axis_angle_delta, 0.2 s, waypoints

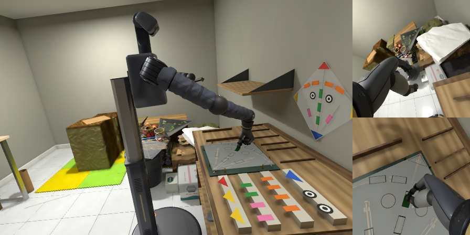R 558 -80 899, -54 1 -84, 78 37 -50, 0, tips 15 40 124, 17 52 126, 6 45 63, -10 43 56, -22 41 51. L 400 441 1143, 0 0 -100, 0 -100 0, 33, tips 15 -23 125, 24 -71 126, 6 -71 125, -10 -40 66, -21 -39 59. Base. Camera 19 -1043 1427, 15 95 -27, 98 -18 -11

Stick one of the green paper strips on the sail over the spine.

right position: -0.1 -0.1 -0.3; rotation: 0.62 -0.79 0.01 9.2; thumb: 0.2 0.4 -0.1; index: 0.1 -0.5 -0.1; middle: 0.0 -0.1 0.4; ring: 0.0 -0.1 0.3; little: 0.1 -0.1 0.3
left position: 0.0 -0.1 0.0; gripper: 3.3; thumb: 0.0 0.0 0.0; index: 0.0 0.0 0.0; middle: 0.0 0.0 0.0; ring: 0.0 0.0 0.0; little: 0.0 0.0 0.0
base: 0.0 0.0 0.0
